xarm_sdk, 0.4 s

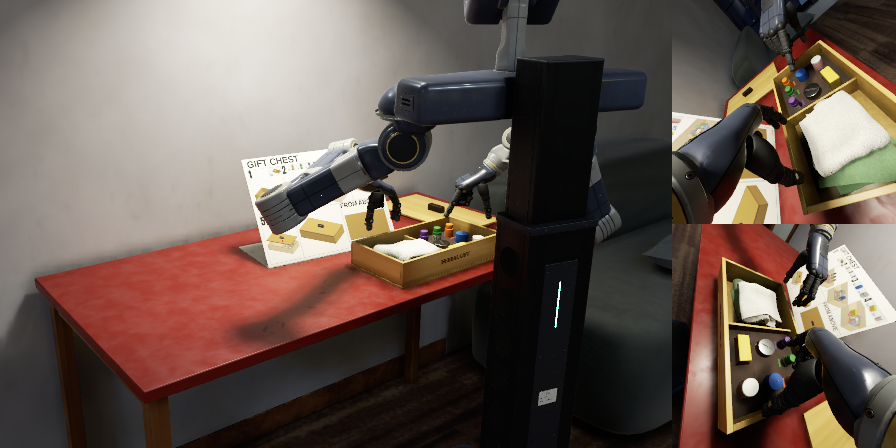R 386 -157 877, 2 5 -100, 35 94 5, 72, tips 15 -12 123, 16 105 124, 6 44 74, -10 40 66, -21 39 60. L 426 84 876, 2 -6 -100, -33 94 -6, 82, tips 15 2 124, 24 -95 125, 7 -95 125, -10 -40 66, -21 -39 59. Base. Camera -1155 898 1452, 87 -37 -31, -39 -92 0
right.set_servo_cartesian([385.8, -157.0, 877.5, 176.9, 0.0, 159.7])
right.set_gripper_position(634)
right.move_thumb(14.7, -12.2, 122.9)
right.move_index(15.6, 105.1, 124.0)
right.move_middle(6.1, 43.7, 74.2)
right.move_ring(-9.6, 40.0, 65.8)
right.move_little(-21.1, 38.6, 59.8)
left.set_servo_cartesian([426.1, 83.7, 876.3, -176.5, -0.1, -160.7])
left.set_gripper_position(725)
left.move_thumb(14.9, 1.8, 124.5)
left.move_index(24.0, -94.9, 125.5)
left.move_middle(6.6, -95.3, 125.1)
left.move_ring(-10.0, -39.8, 66.0)
left.move_little(-21.1, -39.4, 59.3)
base.move(0.0, 0.0, 0.0)

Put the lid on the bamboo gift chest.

right.set_servo_cartesian([383.5, -158.2, 878.2, 176.8, 0.1, 159.6])
right.move_thumb(14.8, -11.6, 123.0)
right.move_index(15.6, 106.0, 123.6)
right.move_middle(6.0, 43.6, 74.0)
right.move_ring(-9.7, 39.9, 65.7)
right.move_little(-20.9, 38.6, 59.9)
left.set_servo_cartesian([423.8, 82.6, 877.6, -176.5, 0.0, -160.7])
left.set_gripper_position(731)
left.move_thumb(14.8, 2.4, 124.4)
left.move_index(24.0, -95.1, 125.5)
left.move_middle(6.6, -95.5, 125.1)
left.move_ring(-10.0, -39.9, 66.1)
left.move_little(-20.9, -39.5, 59.3)
base.move(-21.7, -33.7, 10.6)
